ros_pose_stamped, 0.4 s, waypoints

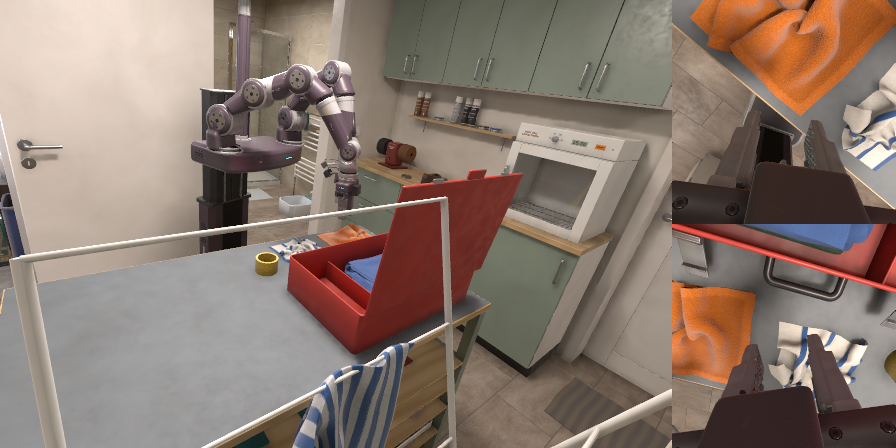R 517 -44 1036, 6 3 -100, 11 -99 -3, 42. L 391 138 1018, 0 -1 -100, 21 -98 1, 42. Base. Camera 1044 -1060 1462, -44 81 -38, 84 52 13
right_pose: {position: {x: 0.5171, y: -0.0438, z: 1.0360}, orientation: {x: -0.998, y: -0.053, z: -0.031, w: 0.015}}
right_gripper: {position: 0.0424}
left_pose: {position: {x: 0.3908, y: 0.1375, z: 1.0185}, orientation: {x: 0.995, y: 0.104, z: -0.001, w: 0.003}}
left_gripper: {position: 0.0422}
base: {forward: 0.0000, left: 0.0000, turn_left: 0.000}

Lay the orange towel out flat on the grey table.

right_pose: {position: {x: 0.5173, y: -0.0099, z: 1.0068}, orientation: {x: -0.997, y: 0.067, z: -0.037, w: 0.019}}
right_gripper: {position: 0.0454}
left_pose: {position: {x: 0.3686, y: 0.1178, z: 0.9936}, orientation: {x: 1.000, y: -0.020, z: 0.000, w: 0.002}}
base: {forward: -0.0001, left: 0.0000, turn_left: 0.000}
